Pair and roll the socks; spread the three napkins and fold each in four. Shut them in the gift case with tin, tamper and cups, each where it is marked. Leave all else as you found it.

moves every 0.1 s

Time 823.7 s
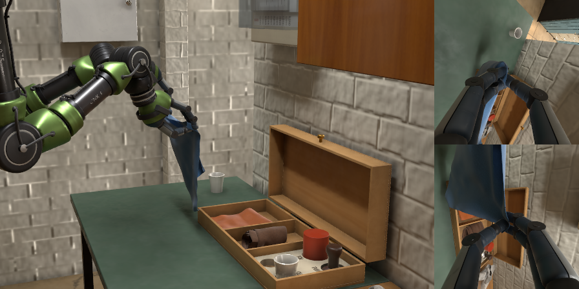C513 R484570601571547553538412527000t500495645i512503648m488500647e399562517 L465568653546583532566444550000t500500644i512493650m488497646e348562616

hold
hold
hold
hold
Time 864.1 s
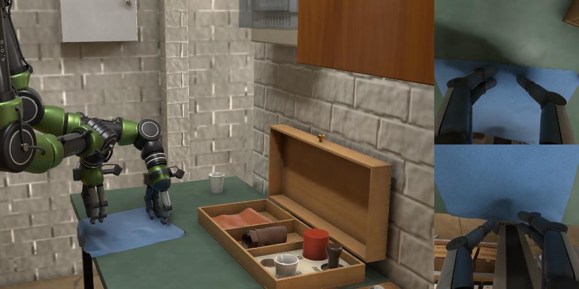C513 R419632609501600498554497416036t500473646i512526647m488526647e397562515 L460642634499600502554502416031t500525645i512477647m488477646e373561622

Lt500495500i500505500m500505500
Lt500495500i500505500m500505500
Li500505500m500505500
Lt500495500i500505500m500505500
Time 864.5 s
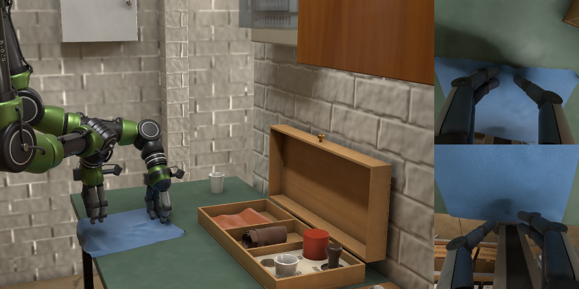C513 R419632609501600498554497416036t500473646i512526647m488526647e397562515 L460642634499600502554502416021t500520645i512481647m488482646e373561622

Lt500495500i500505500m500505500
Lt500495500i500505500m500505500
Lt500495500i500505500m500505500
Lt500495500i500505500m500505500
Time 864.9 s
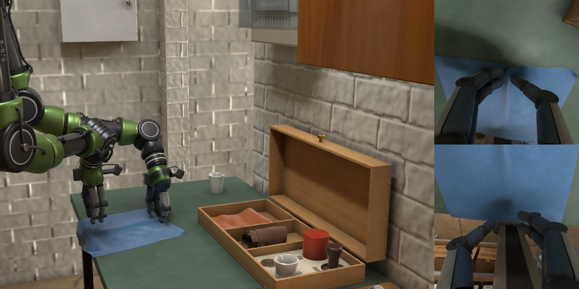C513 R419632609501600498554497416036t500473646i512526647m488526647e397562515 L460642634499600502554502416011t500515645i512487647m488488646e373561622

Lt500495500i500505500m500505500
Lt500495500i500505500m500505500
Lt500495500i500505500m500505500
Lt500495500i500505500m500505500
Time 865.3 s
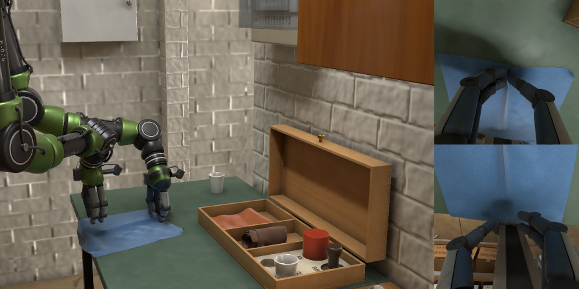C513 R419632609501600498554497416036t500473646i512526647m488526647e397562515 L460642634499600502554502416000t500510646i512492647m488493647e373561622

Lt500495500i500505500m500505500
Lt500494500i500506500m500506500
Lt500499499i500507499
Lt500492496i500507497m500507497
